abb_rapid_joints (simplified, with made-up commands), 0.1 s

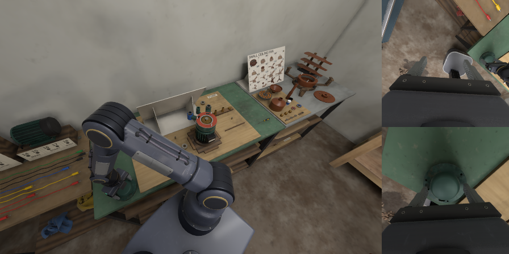R joints -36 66 -9 96 -19 30 26, 415 37 29, 0 0 -100, 38 -93 0, 90. L joints -34 32 -77 86 16 73 -26, 436 401 324, 0 -1 -100, 26 -96 1, 92. Torso joints 565. Base. Head -46 52. Camera 25 -53 792, 43 -45 -78, -72 -69 0
T_ROB_R: MoveAbsJ [-35.8,66.5,-8.9,96.2,-18.6,29.6,26.3], v10, fine, tool0;
T_ROB_R: g_MoveTo 89.9;
T_ROB_L: MoveAbsJ [-33.6,31.8,-77.2,86.3,16.2,73.4,-25.6], v10, fine, tool0;
T_ROB_L: g_MoveTo 92.1;
Set_torso [565.2];
Set_base [0.0,0.0,0.0];
Set_head [-46.3,51.6];

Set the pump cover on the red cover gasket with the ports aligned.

T_ROB_R: MoveAbsJ [-35.7,67.7,-9.1,95.9,-18.7,28.5,26.4], v60, fine, tool0;
Set_base [0.1,0.1,0.0];
